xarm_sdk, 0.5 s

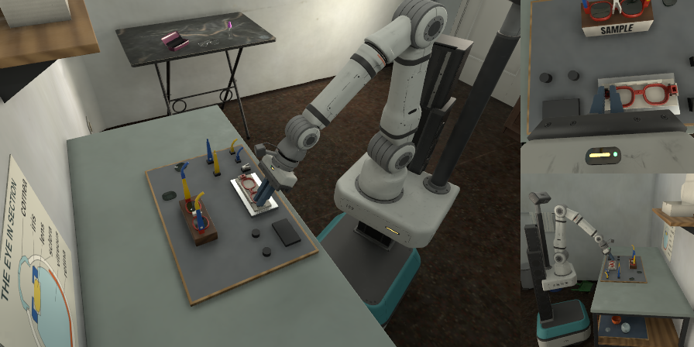R 486 -182 53, 49 -21 -85, -40 -92 0, 9. Base. Camera 987 247 741, -57 -48 -67, -65 76 0
arm.set_servo_cartesian([486.4, -182.2, 52.9, -179.7, -32.1, -23.7])
arm.set_gripper_position(68)
base.move(0.0, 0.0, 0.0)

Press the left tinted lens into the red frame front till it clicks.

arm.set_servo_cartesian([486.4, -182.2, 52.4, -179.7, -32.1, -23.7])
arm.set_gripper_position(230)
